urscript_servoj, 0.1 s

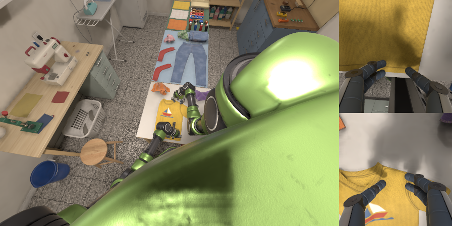R joints 34 7 73 41 -76 90, 474 -399 858, 0 0 -100, -68 -73 0, 40, tips 0 -29 146, 12 28 147, -12 28 146. L joints -60 4 76 40 -72 97, 230 -176 857, 0 0 -100, -69 -72 0, 41, tips 0 30 145, 12 -28 147, -12 -29 146. Torso joints 806. Base. Head -34 66. Camera 82 -36 1788, 33 -23 -91, -57 -82 0
servoj([0.5873, 0.1207, 1.2719, 0.7123, -1.3269, 1.5775]) # right
rq_move(174) # right
set_thumb([0.000, -0.029, 0.146]) # right
set_index([0.012, 0.028, 0.147]) # right
set_middle([-0.012, 0.028, 0.146]) # right
servoj([-1.0523, 0.0755, 1.3239, 0.7009, -1.2520, 1.6848]) # left
rq_move(173) # left
set_thumb([0.000, 0.030, 0.145]) # left
set_index([0.012, -0.028, 0.147]) # left
set_middle([-0.012, -0.029, 0.146]) # left
set_torso([0.806])
set_base([0.000, 0.000, 0.0000])
set_head([-0.6017, 1.1515])

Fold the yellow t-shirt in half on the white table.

servoj([0.5876, 0.1283, 1.2338, 0.7176, -1.3025, 1.5555]) # right
set_thumb([0.000, -0.030, 0.145]) # right
set_index([0.012, 0.028, 0.146]) # right
servoj([-1.0525, 0.0826, 1.2882, 0.7079, -1.2280, 1.6644]) # left
set_middle([-0.012, -0.029, 0.147]) # left
set_base([0.000, 0.000, -0.0001])
